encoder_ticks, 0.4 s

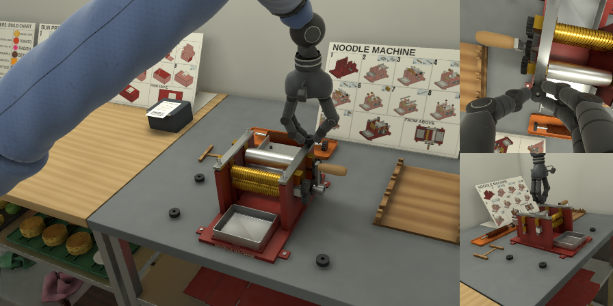R joints 3 124 -31 97 -59 30 32, 469 -876 185, 0 0 -100, 45 89 0, 16, tips 0 -20 175, 15 18 177, -15 20 178. Torso joints 660. Base. Camera -506 -666 760, 85 -1 -52, -7 -99 -11
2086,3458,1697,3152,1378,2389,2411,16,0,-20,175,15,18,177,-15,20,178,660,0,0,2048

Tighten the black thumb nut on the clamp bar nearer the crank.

2143,3401,1726,3146,1276,2339,2919,1,0,-7,170,15,8,174,-15,9,174,660,0,0,2048
